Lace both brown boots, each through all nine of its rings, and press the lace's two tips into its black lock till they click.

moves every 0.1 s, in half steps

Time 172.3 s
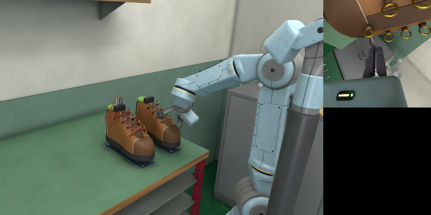C521 R524612506501578562437452561005e579540424

hold
hold
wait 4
R497500500499498501500
R493502496497498503500
R490504493496496504500
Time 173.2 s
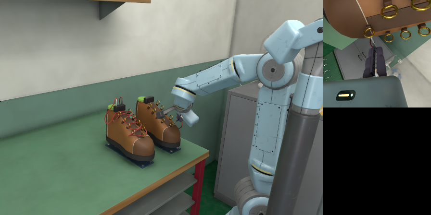C521 R523613506500579561437452561005e579540424

R490506493492494509500
R490508496485488516500
R489510497480484520500
R490508499480486520500
R490506496483488517500
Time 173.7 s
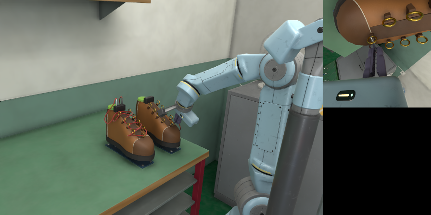C521 R520615505482585549438452562005e581540425

R491504494487490513500
R490502493492494509500
R493500493
R493500493
R493502493
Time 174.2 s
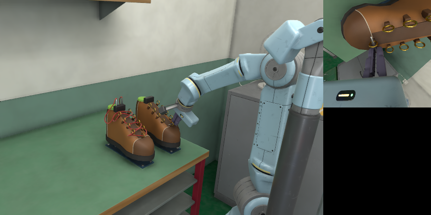C521 R518615503474587542438452561005e582540426

R493502493
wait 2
R500500500500500500510
R500500500500500500506
hold
R499500501
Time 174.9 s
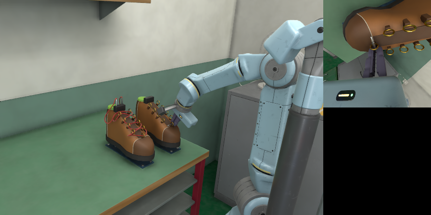C521 R517616502474587542438452562005e582540425

hold
hold
R500498500500498500508
R504488496494494506500e526502508
R507474490486490514508e550504515
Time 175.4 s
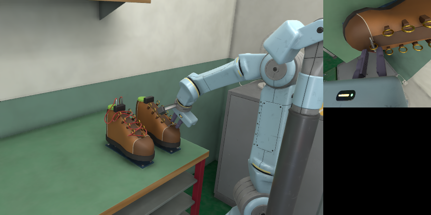C521 R517615502472587540437452561022e584540426

R494476480492494509500
R473492468504502496500
R467514476508506491500
R477532500507506493500
R489530509
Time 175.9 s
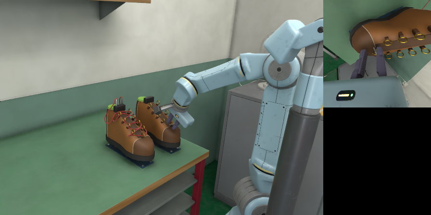C521 R512615497473587541437452561024e582540425

R499514501500500500500
hold
hold
R500500500500500500477
hold
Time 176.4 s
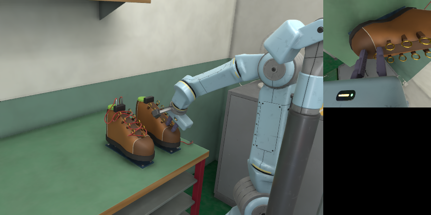C521 R512617498473587541437452561021e580540425

hold
hold
hold
hold
hold
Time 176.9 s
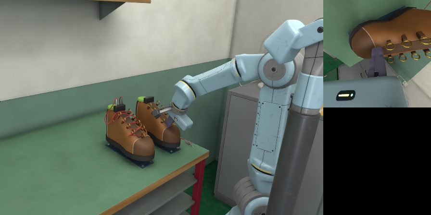C521 R512617498473587541437452561000e580540425

hold
hold
R501496499500500500516
R504490496
R511480497497498503500
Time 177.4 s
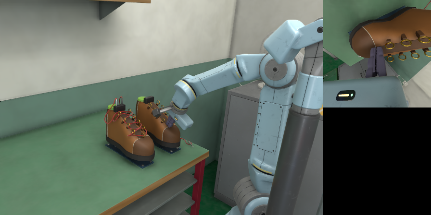C521 R512616497473587541438452561005e582540425

R516476498496496501500
R511482500
hold
hold
hold
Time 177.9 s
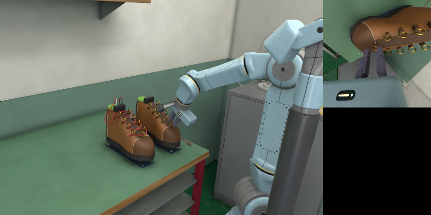C521 R515612497471588539437452561016e586540425

hold
R504492504499490496497
R511484508496476490497
R519486515494464486497
R521492518493458482500
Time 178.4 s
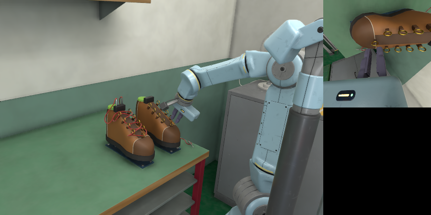C521 R517610499471590532425458551013e586540427

R524496518493456479500e473500510
R524498518493456479500e460498506
R523500517493460482500
R520502514494460483500
R521502515494460483500e416506488
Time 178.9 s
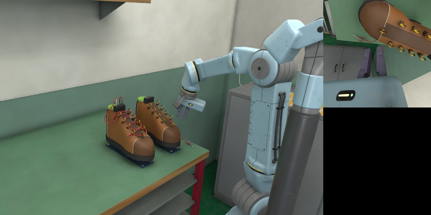C521 R523609503478596516406475522013e572540426

R524504518494458480500e418510501
R527508521493454479500
R527508521493450479500
R527520521493454482500
R526538520494460483500
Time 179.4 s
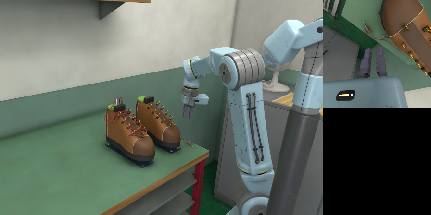C521 R530612509493600502403494477013e554543430

R519556515496472487500
R511568508499488493500
R509574506500496497500
R507574504e462516519
R504564504
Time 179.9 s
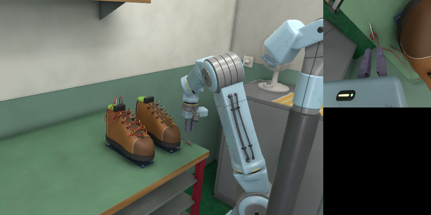C521 R534631511500600499407499464013e543548437

R503546503
R503526503
hold
R499500499
hold
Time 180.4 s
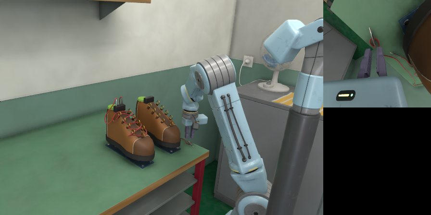C521 R534637512500600500407499464013e540549439

hold
hold
R507510487500504500500
R512518473500510500500
R512522470501512499500
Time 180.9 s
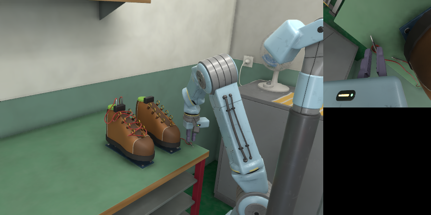C521 R535639509500600500405500468013e540549438

R508522477501508499500
R506520486500504500500
R501514496
R500508500
hold
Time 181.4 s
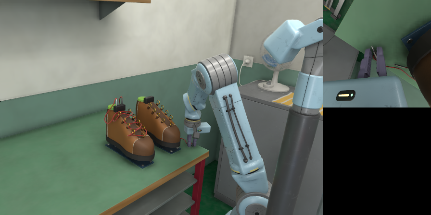C521 R537644506500600500404500472013e540549437

hold
R506502500
R508502500
hold
hold
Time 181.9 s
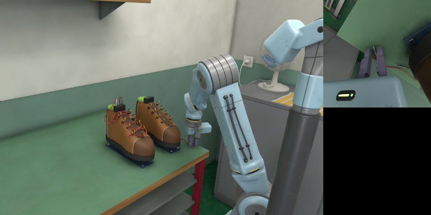C521 R538644506500600500404500472013e541548437

R501502501500500500487
hold
hold
hold
hold
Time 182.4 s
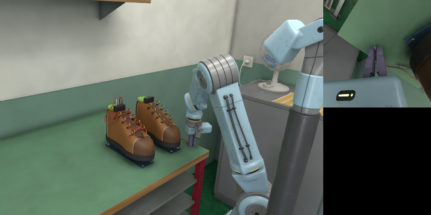C521 R538644506500600500404500472004e541548437

hold
hold
hold
R501486484497510497500
R503472466493520499500
R502482449490530499500
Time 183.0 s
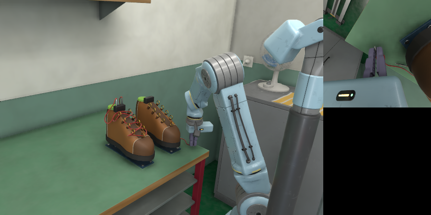C521 R538640501500600497402499482004e543547434

R504502445486538497500e503496475
R502516458489528497500e490502487
R501520479494514500500e487504499
R500514492
R500504497500500500510
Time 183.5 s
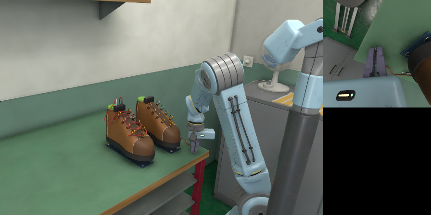C521 R539644493500600490400500499004e542547431

R500500500500498500507
hold
hold
hold
hold
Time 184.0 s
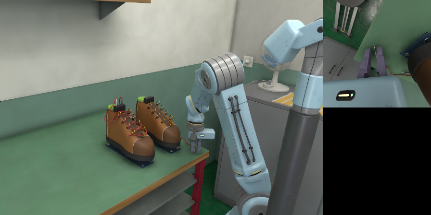C521 R539644493500600490400500499013e542547431

R497500511506500500500
R495500523511500500500
R495500528511500500500
R499500527511502500500
R500502517508502500500
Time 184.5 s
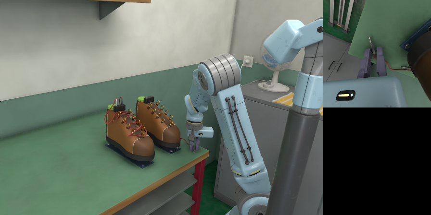C521 R538644499500600499400500499013e541548431

hold
hold
hold
hold
hold
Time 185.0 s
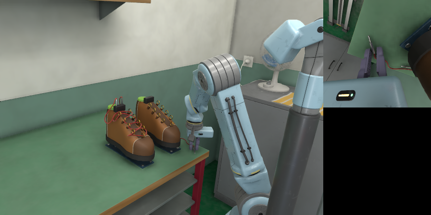C521 R538644499500600500400500500013e540548431

hold
hold
R504502499
R508502500
hold
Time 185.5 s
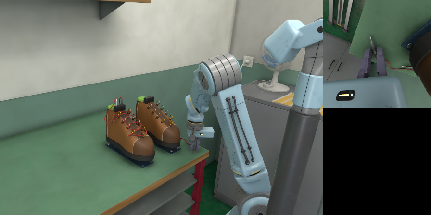C521 R538644499500600500400500499013e541547431

hold
hold
R503502500500500500487
hold
hold
R500502500
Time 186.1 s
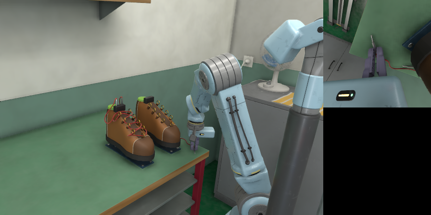C521 R539644499500600500400500499005e541547431

hold
hold
hold
hold
R500488500
R500472500
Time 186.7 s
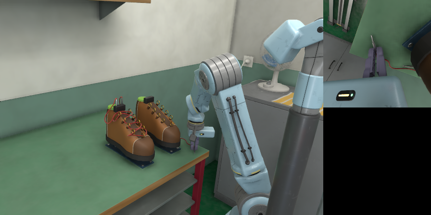C521 R539643499500600500400500499005e542547431

R500448500
R499432501
R499416501
R497414503501504501500e562482477
R496440504506510506500e559486485
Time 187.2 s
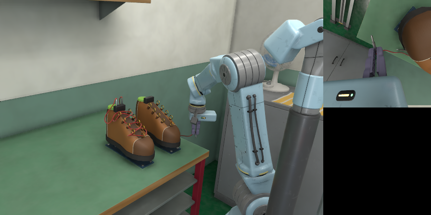C521 R539624499500600501400500501005e556542425

R493466507510516507500e555490492
R492478509511518508500e540492491
R492480509511518508500e511496483
R492480509514522508500e480502469
R489478514521536513500e447510448
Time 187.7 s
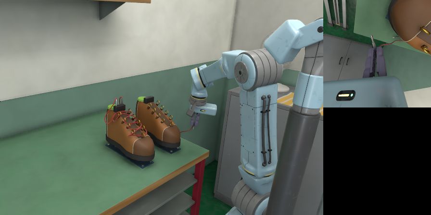C521 R537616502493599512402491518005e562541420

R483474520531550520500e426518433
R479472527540560525500
R479472527543566528500
R478478523537558525500
R476490510526540517500
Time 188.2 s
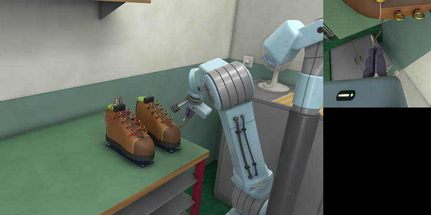C521 R531609508490586550429458557005e539549402

R475504500513522510500
R472514492506508503500
R477518489
R480514489500500500500
R484510493
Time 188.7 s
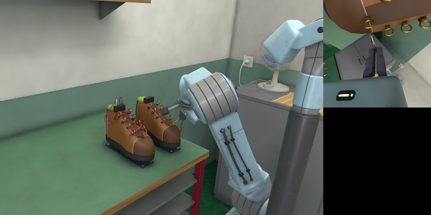C521 R524612506492582556437452561005e531554397

hold
hold
hold
hold
hold
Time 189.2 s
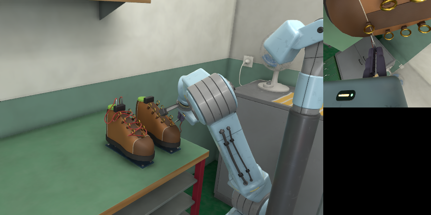C521 R524613506492582556437452561005e530554397

hold
hold
R497502497499500501500
R493504496497498503500
R491504494497496503500
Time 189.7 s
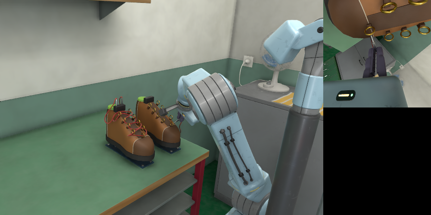C521 R523613506490583555437452561005e531554397

R491504494496496504500
R490506496492494509500
R489510497483488514500
R490512499479484519500
R491510497482486519500
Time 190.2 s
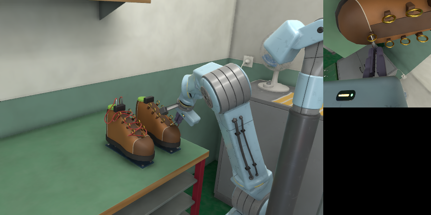C521 R520615505477587544437452561005e541548404

R489506494485488516500
R489504492487490513500
R490504493492494509500
R491502492
R493500493
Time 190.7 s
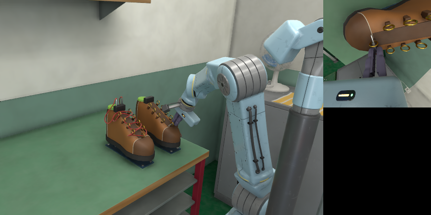C521 R517616503466588534437452561005e549544410

R493500493
R494502494
R496502496
R499500499
hold
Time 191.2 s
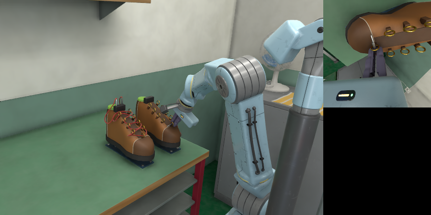C521 R516617501466588534437452561005e548545408

hold
R500500500500498500510
R500500500500498500506
R499500501
hold
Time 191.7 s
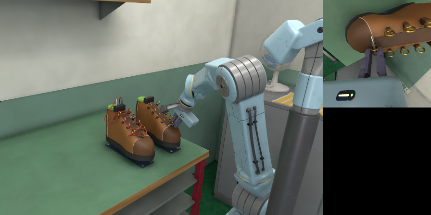C521 R516617502465588534437452560012e549544409

R500498500500502500509e507498501
R507484496e507498493
R510468490500500500511e498502479
R491476477504502496500e471516458
R471494469510506490500
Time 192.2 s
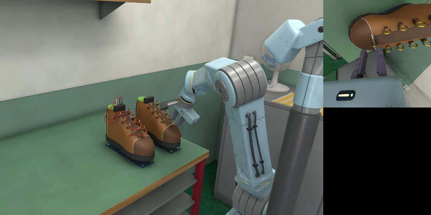C521 R516612499467588535437452561023e547546403

R467518482510508490500
R477534503507506493500
R493528510
R500510500499500501500
hold
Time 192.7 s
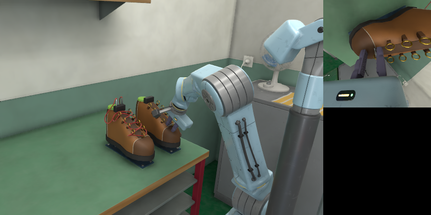C521 R511617497473587540437452561023e539549399

hold
R500500500500500500477
hold
hold
hold
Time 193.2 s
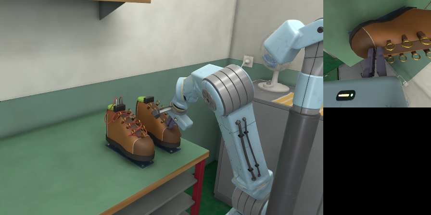C521 R511617497473587540437452561005e539549399

hold
hold
hold
hold
R497498494494494506500
R493496487486488514500
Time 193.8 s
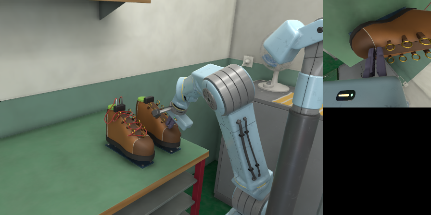C521 R511617497471588538437452561005e541548400

R493494485478482523500
R491492483471478527500
R493486482469478529500
R491482480472480526500
R496476484485488516500
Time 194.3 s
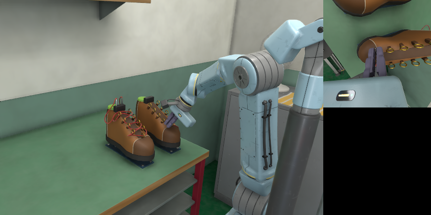C521 R509614493448584512437452561005e562541415

R501470493
R494472509499500496500
R490478527497500489500e539494546
R489480537498500487500e578492577
R488476533500502489500e594500593
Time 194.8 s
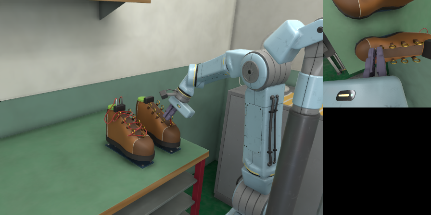C521 R508607496449586506434457562005e570540424

R485476535498502490500e582510600
R485474541498502487500e552516596
R481476543498502484500e525520592
R482474544498502484500e508522583
R483472545498502484500e496526583
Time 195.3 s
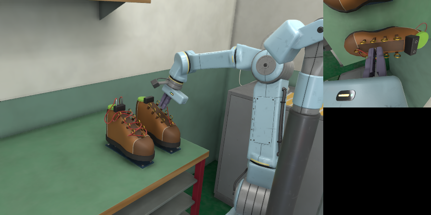C521 R504600506460592505431467564005e583544449

R478464560498504479500e481538602
R477462567497504475500e459550608
R474474561497504469500e437552595
R475486548497504466500e421548574
R475490543497504466500e407548557
